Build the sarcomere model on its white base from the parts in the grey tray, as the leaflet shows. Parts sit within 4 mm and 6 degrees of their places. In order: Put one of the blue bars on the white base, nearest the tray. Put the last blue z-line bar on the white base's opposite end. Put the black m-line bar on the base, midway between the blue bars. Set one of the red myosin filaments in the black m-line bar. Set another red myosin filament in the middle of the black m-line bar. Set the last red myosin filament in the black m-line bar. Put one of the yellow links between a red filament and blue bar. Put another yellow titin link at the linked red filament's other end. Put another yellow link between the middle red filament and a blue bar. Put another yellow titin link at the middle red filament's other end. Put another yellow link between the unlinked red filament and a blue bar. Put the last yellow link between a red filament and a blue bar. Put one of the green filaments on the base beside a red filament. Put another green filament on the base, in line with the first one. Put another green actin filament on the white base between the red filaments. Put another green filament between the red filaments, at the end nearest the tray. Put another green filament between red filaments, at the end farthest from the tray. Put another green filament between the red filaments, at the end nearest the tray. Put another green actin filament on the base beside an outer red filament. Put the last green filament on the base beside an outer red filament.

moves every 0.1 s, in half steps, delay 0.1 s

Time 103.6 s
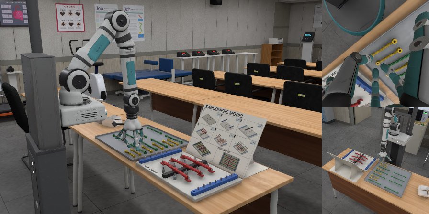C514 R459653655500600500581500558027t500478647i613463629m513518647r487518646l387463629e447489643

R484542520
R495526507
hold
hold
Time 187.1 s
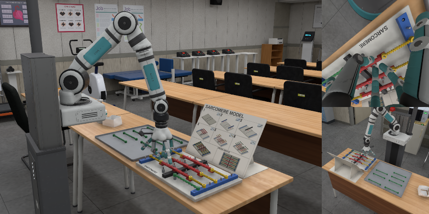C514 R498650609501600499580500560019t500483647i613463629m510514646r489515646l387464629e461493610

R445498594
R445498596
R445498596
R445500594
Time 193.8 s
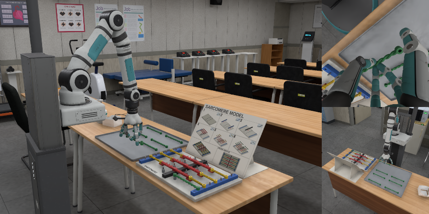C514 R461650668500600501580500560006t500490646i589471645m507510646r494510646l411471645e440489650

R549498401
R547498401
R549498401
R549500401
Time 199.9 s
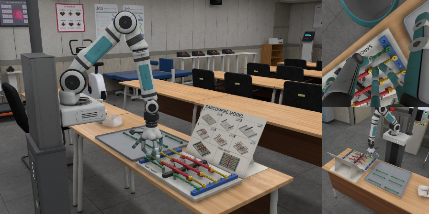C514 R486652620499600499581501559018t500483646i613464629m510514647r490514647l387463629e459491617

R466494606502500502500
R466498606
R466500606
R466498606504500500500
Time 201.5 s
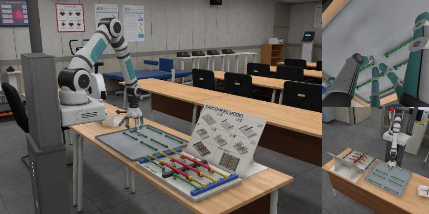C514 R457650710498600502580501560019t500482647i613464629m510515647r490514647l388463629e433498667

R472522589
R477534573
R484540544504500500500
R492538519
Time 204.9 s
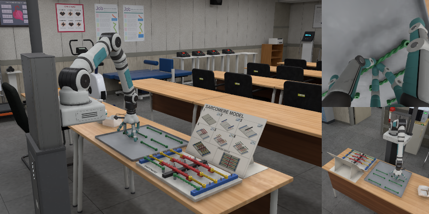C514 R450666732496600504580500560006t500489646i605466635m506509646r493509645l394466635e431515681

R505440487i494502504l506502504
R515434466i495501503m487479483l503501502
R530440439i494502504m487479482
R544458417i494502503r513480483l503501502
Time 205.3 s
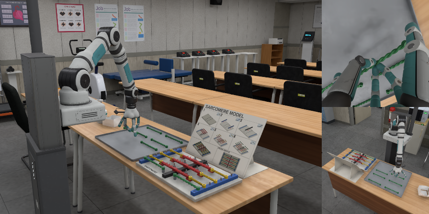C514 R451655729497600505580500560006t500489645i599468640m506509646r494509645l401468640e430507676

R551478407
R551492403
R551498403t500526480i496501502m487478482
R551498403
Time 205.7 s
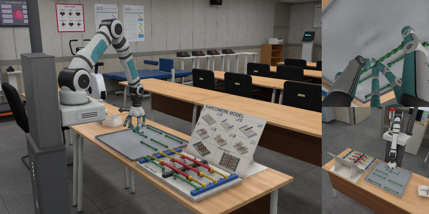C514 R462650711496600505580500560006t500489645i593470643m506509646r494509645l403469642e436498665

R551498401
R553498401
R553498401
R551500401
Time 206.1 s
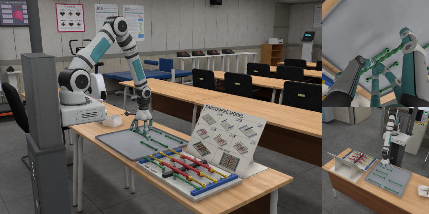C514 R474649690496600505580500560006t500489645i589471645m506509646r494509645l404469642e445495655

R551498403
R551498403
R553498403
R553500401
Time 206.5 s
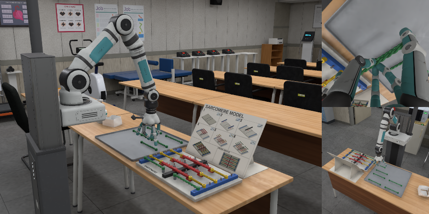C514 R485649670496600505580500560006t500489645i589471645m506509646r494509645l404469642e452494644

R551500401
R551498403498502498500
R553498403
R553498403
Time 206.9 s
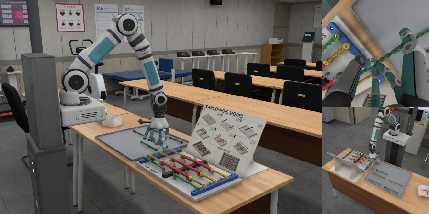C514 R497650649496600505580500559006t500489645i589471645m506509646r494509645l404469642e459494631

R551500403
R551500403m488477482r513479483
R551500403
R551498403
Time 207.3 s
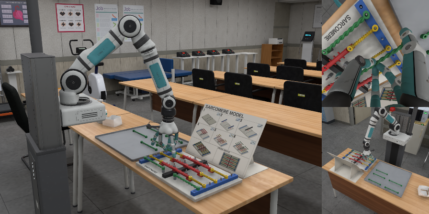C514 R508650629497600505581500559006t500489645i589471645m506509646r494509645l404469642e464497619

R551498403
R551498403
R551498405
R551500405
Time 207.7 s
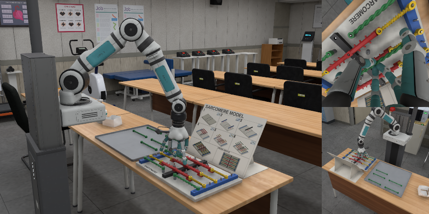C514 R520650608497600505581500559006t500489645i589471645m506509646r494509645l404469642e468500607

R551498405
R551498403
R551500405
R546506413
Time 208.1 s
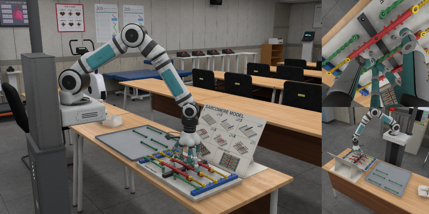C514 R532650588497600505581500559006t500489645i589471645m506509646r494509645l404469642e472507596

R539510424
R529514443
R519520464
R508518483r512479484
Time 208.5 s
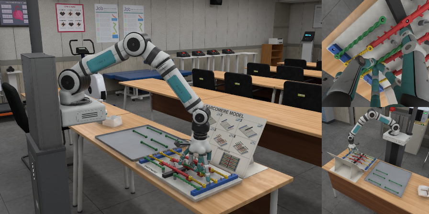C514 R541652571496600505581500559006t500489645i589471645m506509646r494509645l404469642e475516588

R501508494
hold
hold
hold
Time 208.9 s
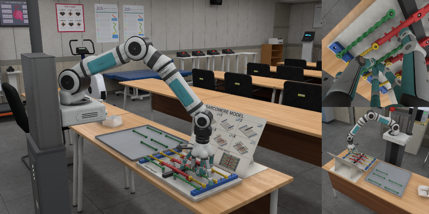C514 R542655569497600504581500559006t500489645i589471645m506509646r494509645l404469642e476519586

hold
hold
R496498504t500525481m489477482r511480484
hold
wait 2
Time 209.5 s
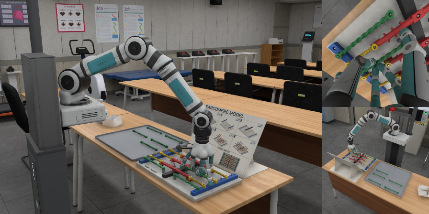C514 R542655569497600504581500559006t500489645i589471645m506509646r494509645l404469642e476518587

Ri512496492l493498494
Ri514495491
Ri514495491l492497494
Ri514496489l489496491
Ri510497491l491497492
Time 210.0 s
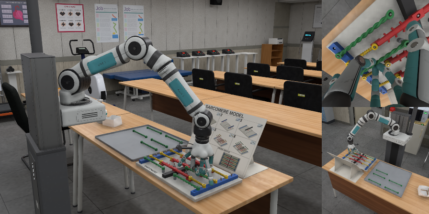C514 R542655569497600504581500559006t500489645i603466637m506509646r494509645l397466637e476518587

hold
hold
hold
hold
R496496500502502500500
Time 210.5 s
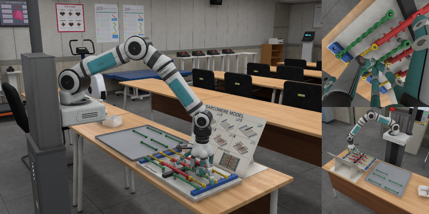C514 R542655569497600504581500559006t500489645i609465631m506509646r494509645l389464630e476518587

R494496499504504502500
R494500499
R496506500
R498510500502500500500
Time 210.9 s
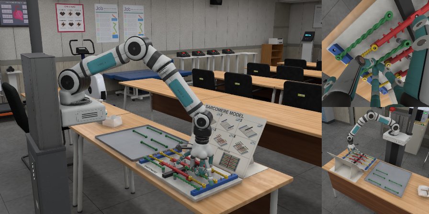C514 R541655569496600506582500558006t500489645i609465631m506509646r494509645l390464630e476519586

R498512500
R498514500
R498514502
R498508502
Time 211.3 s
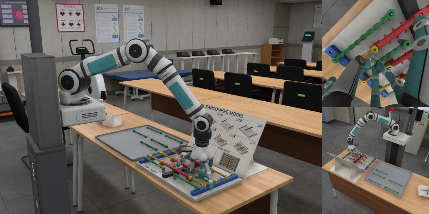C514 R541658569496600507582499558006t500489645i609465631m506509646r494509645l390464630e477521585

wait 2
Rt500520486i502499499m491483487r508485488
Rt500507496i501500500m497494496r503494497
Rt500499500i499500500m500501500r500501500
hold
Rm500501500r500501500
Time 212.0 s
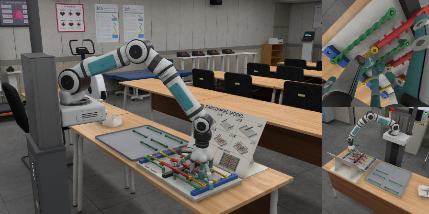C514 R542659569496600507582499558008t500487646i610464631m507510646r493510646l390464630e478522585

Rt500500499m501500499r499500499
Rt500498499m502502499r498502499
Rt500497499
R498498500r498502500
Rt500499501i503499498m502502501l499500500
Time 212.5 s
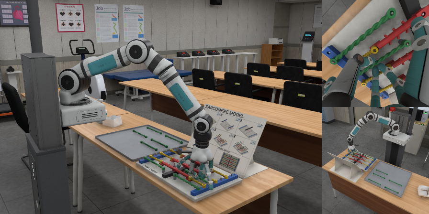C514 R542659569496600507582499558013t500485645i607465632m508512645r492512645l390464630e478522585

Rt500499501i501500500r499501501
Rt500499501i504499498r499501501l499500500
Ri501500500r499501501l499500500
hold
Ri501500500
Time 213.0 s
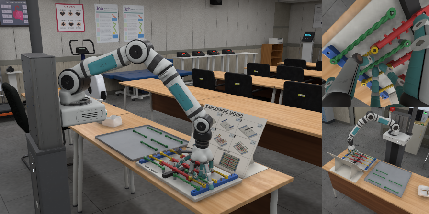C514 R542659569496600507582499558018t500483646i610464631m510514646r490514646l387464629e478522585

R498494500m500501500
R496480500i502499499
R495466507i502499499
R483460530498500498500
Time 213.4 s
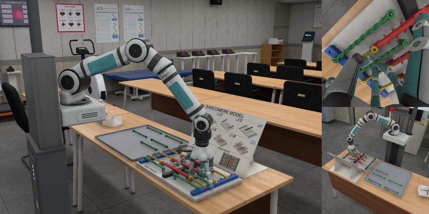C514 R541657569496600507582499558018t500483646i612464630m510514646r490514646l387464629e477521585

R469462557
R460472582i501500499
R453484595498500500500
R447494601498500498500
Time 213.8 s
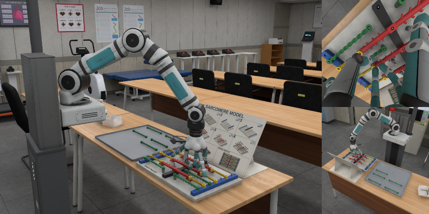C514 R535650583497600506582499558018t500483646i611464631m510514646r490514646l387464629e473511592

R447496601498500498500
R447498601
R449498601498498498500
R449498599
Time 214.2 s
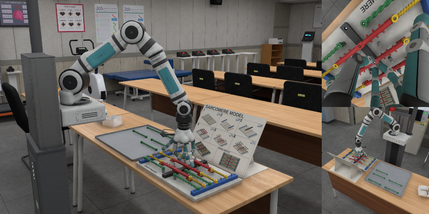C514 R524650604498600504582499558018t500483646i611464631m510514646r490514646l387464629e470503604

R447498599498500498500
R447498599
R447498601
R449498601498498500500
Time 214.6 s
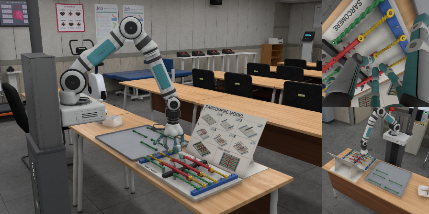C514 R513650626500600501582499558018t500483646i611464631m510514646r490514646l387464629e466498616

R449498599498498498500
R449498599
R449498599500500498500
R449500599
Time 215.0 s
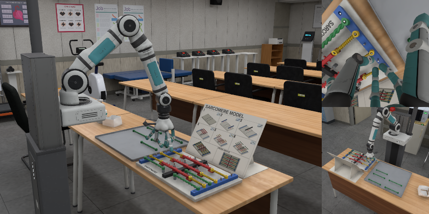C514 R502650647501600500581499558018t500483646i611464631m510514646r490514646l387464629e460495630

R449498599498500500500
R449498599498500500500
R449498599498500498500
R449502597
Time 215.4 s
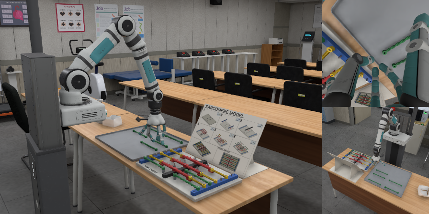C514 R491650669502600497581500558018t500483646i611464631m510514646r490514646l387464629e454495644

R451508595500498500500
R458522584500498500500
R466536568500500498500
R478544542
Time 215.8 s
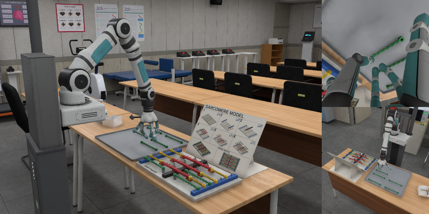C514 R481653688503600496581500559018t500483646i611464631m510514646r490514646l387464629e447498656

R488540519
R494524505
hold
hold
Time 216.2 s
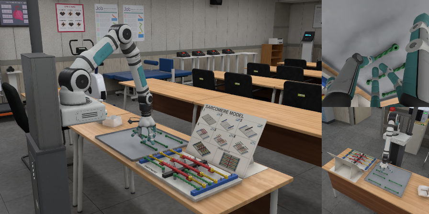C514 R478661692503600496581500559018t500483646i611464631m510514646r490514646l387464629e448505663

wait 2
R502498498
R504498496
hold
R500498496
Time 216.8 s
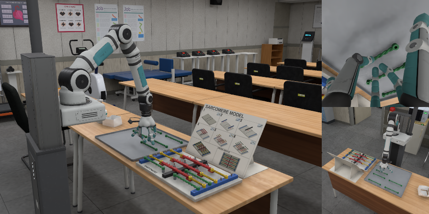C514 R479661692503600496581500559018t500483646i611464631m510514646r490514646l387464629e448505663

hold
hold
R500512498
R500524498
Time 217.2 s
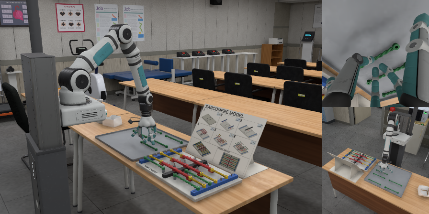C514 R479661692503600496581499559018t500483646i611464631m510514646r490514646l387464629e448505663

R500526498498500500500
R498520496
R498510498
R500502498
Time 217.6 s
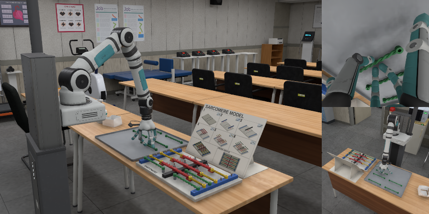C514 R478666692503600495581500559018t500483646i611464631m510514646r490514646l387464629e450509665

hold
hold
Rt500503500m499498500r502498500
Rt500504500m498497500r502497500
Rt500504500m498496500
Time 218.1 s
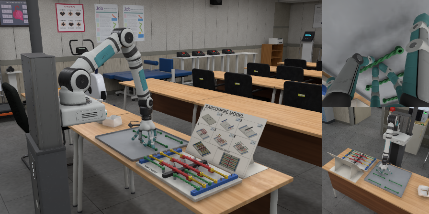C514 R479666692503600495581500559017t500484646i611464631m510514646r490513646l387464629e450510665

Rt500504500m498496500r503496500
Rt500504500m498496500
Rt500505497i501500499m497496497r503496497
Rt500518488i499500501m490487490r509487490l503500502
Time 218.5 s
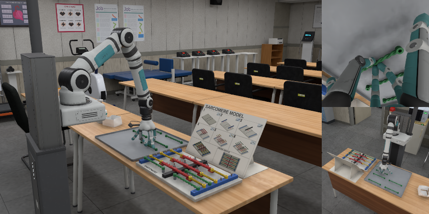C514 R479666692503600495581500559010t500487647i611464631m508511647r492511647l387464629e450510665

Rt500527478i496501504m485480481r514480481l506502505
Rt500526480i493502506m486481483r513481483l506502505
Rt500527478i493502506m486479482r514479482l506502505
R500492498t500528477i493502505m486478481r515478481l506502505
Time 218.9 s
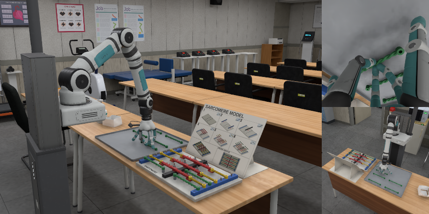C514 R479666692503600495581500559006t500489645i607465635m506510645r494509645l393465634e450510665

R500478498t500528476m486478480r515478480l506502505
R501458492i497501502l506502504
R502438484i495502503l506502504
R510432461t500528477i494502504m486477480
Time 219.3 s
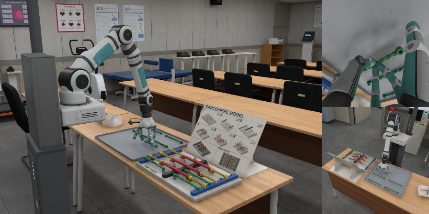C514 R479660691503600495581500559006t500490644i601467639m506510645r494510645l400468640e449506663

R522440432r514477480l505502503
R531460407i496501502l505501503
R534480394
R534494390
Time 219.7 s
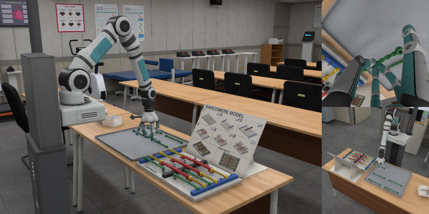C514 R484650676503600496581500559006t500490644i594469643m506510645r494510645l405469643e448496652

R534498390500500500500i497501501
R534500390
R534500390i497501502
R536500392
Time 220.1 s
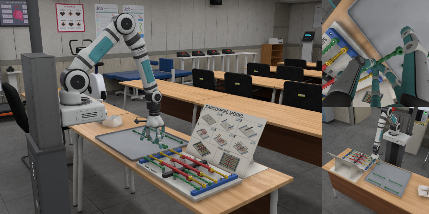C514 R492650653503600496581500559006t500490644i591470644m506510645r494510645l407469644e454493639

R536500392
R533504400
R528508413i500500499
R520514434
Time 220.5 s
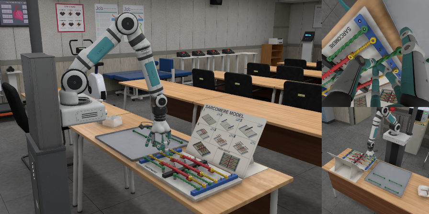C514 R500650631503600496581500559006t500490644i590470645m506510645r494510645l407469644e460493626

R512522457
R506520477i499500500m487477480
R503508490
hold
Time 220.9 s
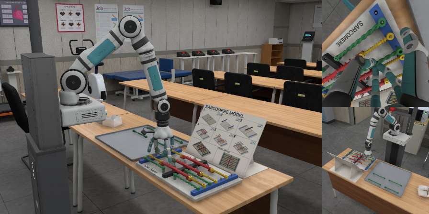C514 R502655623503600496581500559006t500490644i590471644m506510645r494510645l407469644e464497620

hold
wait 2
Rm487476480r513476480
R498500502
hold
